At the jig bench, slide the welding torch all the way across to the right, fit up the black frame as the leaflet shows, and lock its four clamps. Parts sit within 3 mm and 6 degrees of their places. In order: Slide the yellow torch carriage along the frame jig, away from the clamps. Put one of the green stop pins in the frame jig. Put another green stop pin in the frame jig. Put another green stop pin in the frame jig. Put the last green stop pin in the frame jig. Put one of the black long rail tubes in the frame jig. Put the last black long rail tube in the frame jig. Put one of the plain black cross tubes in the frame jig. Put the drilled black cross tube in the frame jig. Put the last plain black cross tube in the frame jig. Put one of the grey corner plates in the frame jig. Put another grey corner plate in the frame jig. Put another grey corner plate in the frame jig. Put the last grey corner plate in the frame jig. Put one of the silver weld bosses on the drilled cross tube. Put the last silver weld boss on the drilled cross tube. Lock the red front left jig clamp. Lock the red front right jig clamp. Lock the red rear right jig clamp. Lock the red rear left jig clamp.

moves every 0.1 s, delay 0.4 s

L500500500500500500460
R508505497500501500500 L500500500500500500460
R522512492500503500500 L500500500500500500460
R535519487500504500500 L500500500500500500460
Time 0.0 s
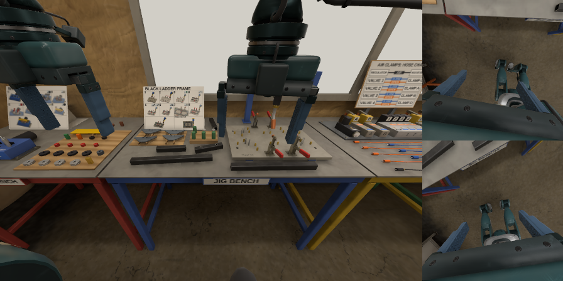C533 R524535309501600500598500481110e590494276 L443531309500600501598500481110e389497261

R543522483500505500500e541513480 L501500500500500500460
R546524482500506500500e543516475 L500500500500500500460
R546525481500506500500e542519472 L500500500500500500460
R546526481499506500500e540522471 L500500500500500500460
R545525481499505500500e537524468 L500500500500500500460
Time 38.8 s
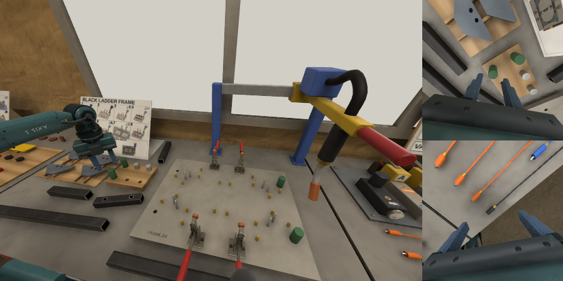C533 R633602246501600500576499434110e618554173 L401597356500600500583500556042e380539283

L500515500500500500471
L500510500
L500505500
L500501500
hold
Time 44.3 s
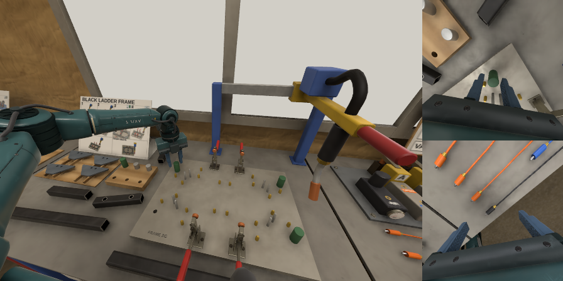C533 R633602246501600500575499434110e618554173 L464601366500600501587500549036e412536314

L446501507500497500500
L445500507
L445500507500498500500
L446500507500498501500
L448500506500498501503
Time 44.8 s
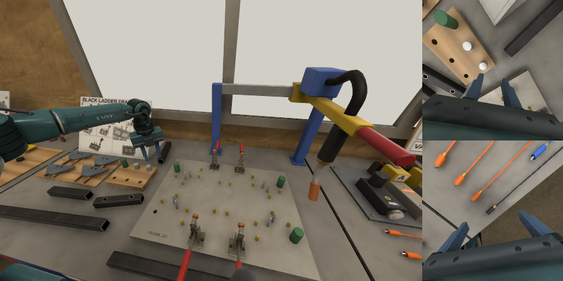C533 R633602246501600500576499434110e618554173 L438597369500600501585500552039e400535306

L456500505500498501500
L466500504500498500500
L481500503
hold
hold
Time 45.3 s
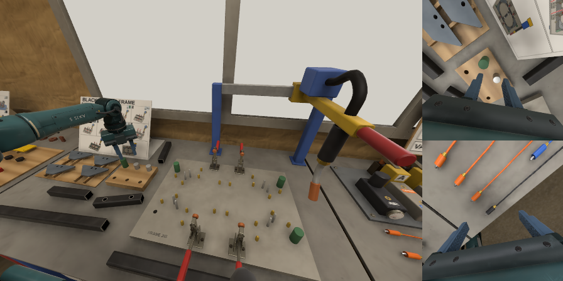C533 R633602246501600500575499434110e618554173 L411597373500600500583500555042e392537300

hold
hold
L501509501
L502517501e502502502
L501521500
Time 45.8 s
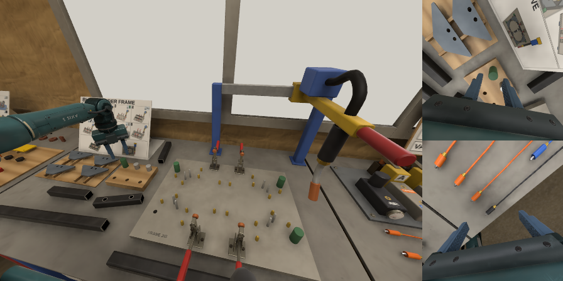C533 R633602246501600500575499434110e618554173 L404597373500600500583500556042e392538299

L501519500
L500518500
L500516500500500500471
L500510500
L500504500
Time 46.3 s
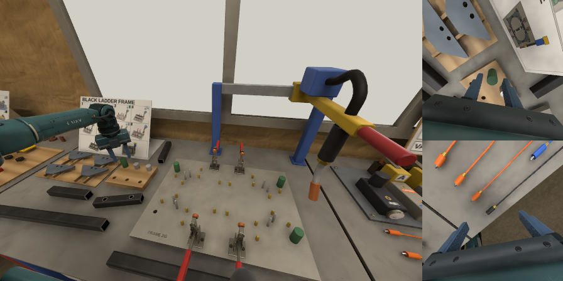C533 R633602246501600500576499434110e618554173 L404604374500600500583500556042e392539300

L500501500
hold
hold
hold
hold
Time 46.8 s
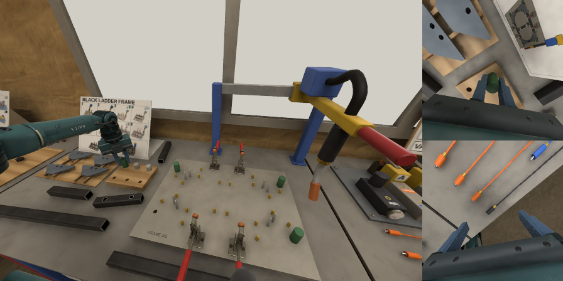C533 R633602246501600500576499434110e618554173 L404609374500600500583500556023e393541300

L501485499
L505471495
L518471483500502500500
L532484468500503500500
L537493461500504500500
L539496459499504499500
L539497459499503499500e490498486
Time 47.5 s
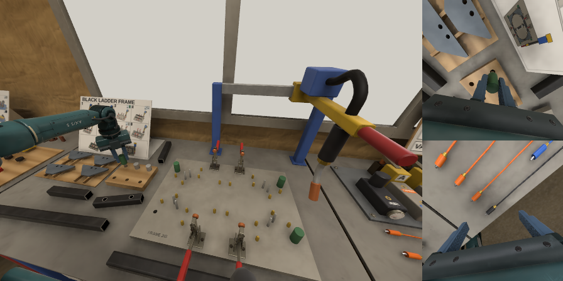C533 R633602246501600500576499434110e618554173 L405604373500600500583500556023e392539299

L539498459499503500500e493498490
L540498459499504500500e495499493
L539498459499504499500e497498495
L540498458500504499500
L539497459500503499500
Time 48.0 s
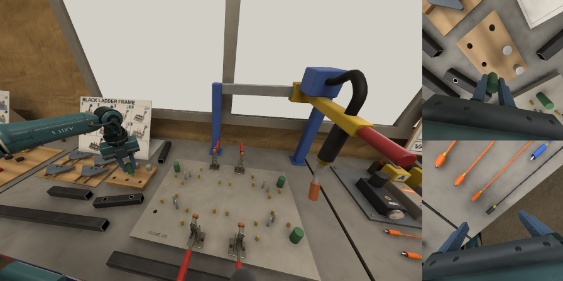C533 R633602246501600500576499434110e618554173 L425599352500600500586500551023e384538290

L539497460499503500500
L537499461499504500500
L531506468
L521511478499502499500
L511510489
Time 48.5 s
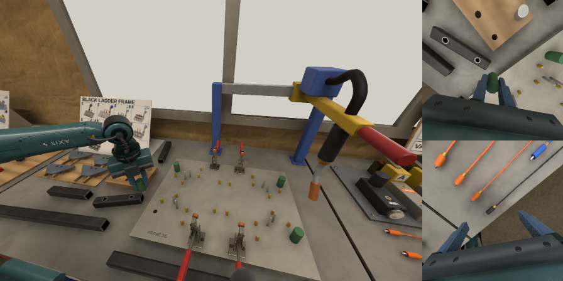C533 R633602246501600500575499434110e618554173 L445598331500600501589500545023e383537288

hold
hold
hold
hold
hold
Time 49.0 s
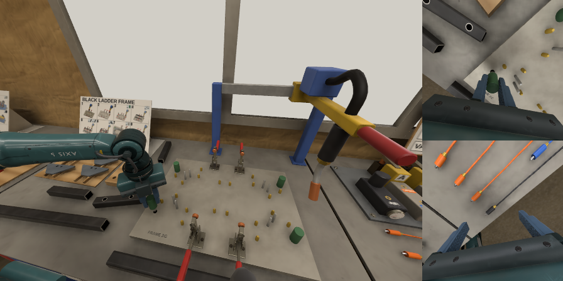C533 R633602246501600500576499434110e618554173 L457601319500600500591500541023e387537293

hold
L500501500
L499503500
L499505500
L499505500
L500505500
L500505500
L500506500
L500506500
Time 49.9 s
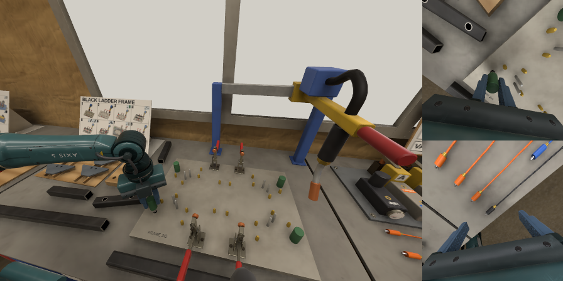C533 R633602246501600500576499434110e618554173 L457603319500600500591500541023e387537293

L500506500
L500505500501500500500
L500505500
L500505500e501498501
hold
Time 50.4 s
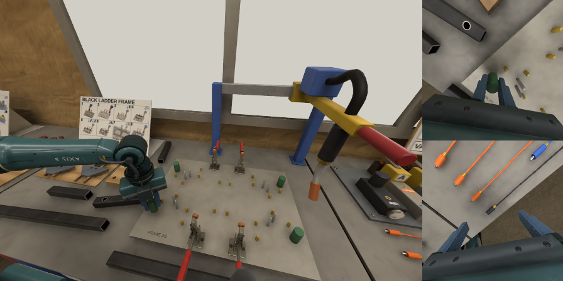C533 R633602246501600500575499434110e618554173 L457606319500600500591500541023e387538294

L500500500
hold
hold
L500500500500500500513
L500499500
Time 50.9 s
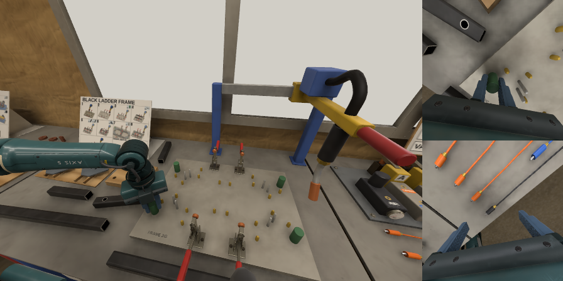C533 R633602246501600500576499434110e618554173 L457609320500600500591500541023e387539294

hold
L500497500
L499485500
L496473500500498500500
L483474498500492500500
L468482497499486501503
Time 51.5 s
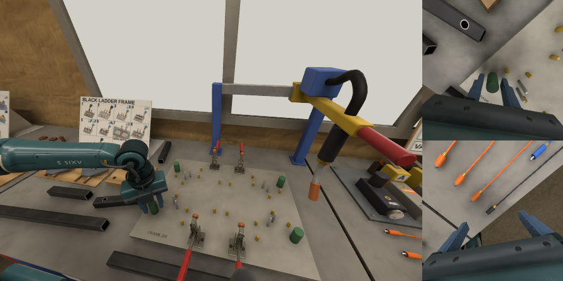C533 R633602246501600500576499434110e618554173 L457608320500600501591500541036e387538294

L459493497499482500500
L457500498500481500500
L457503498500481501500
L457503497500481501500
L457503497500481501500
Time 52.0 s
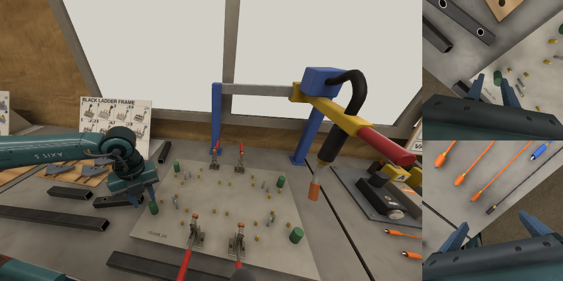C533 R633602246501600500576499434110e618554173 L450599319500600500586500550039e382538287

L457503497500481500503
L457503497500481500500
L457503497500482501504e496513467
L458503498500482501500
L458502498500481500500
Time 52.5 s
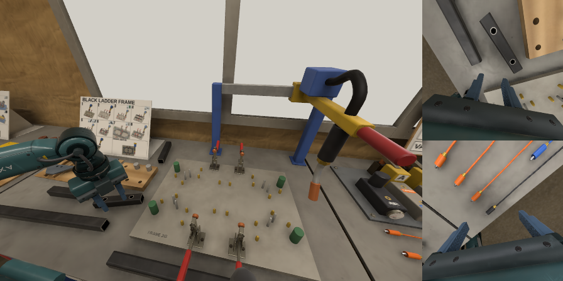C533 R633602246501600500576500434110e618554173 L430599318500600500567500574039e373545265

L457503497500481500500
L458503497500481501500
L464502498500484501500
L473501499500488501503e501506491
L485501499
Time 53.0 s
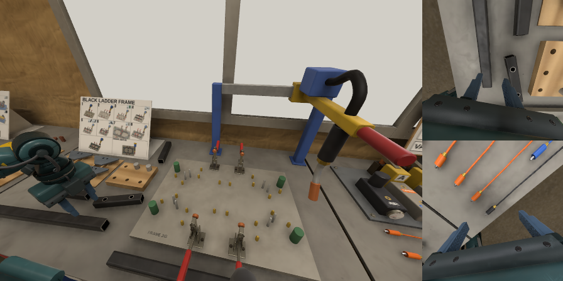C533 R633602246501600500575499434110e618554173 L405601316500600500535500594044e371550249

L495501500500498500500
hold
hold
hold
L489505501
